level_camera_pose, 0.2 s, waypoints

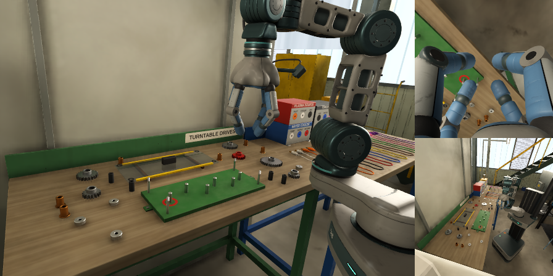R 108 147 586, 0 100 0, -77 0 -64, 38, tips 0 -29 158, 29 0 157, 0 28 157, -29 0 157. Base. Camera 443, 2 30 96, 100 -6 0
R527537396500600500423500436038t500500500i500500500m500500500r500500500 B500500500

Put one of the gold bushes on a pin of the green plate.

R527537397m500500501 B527500499
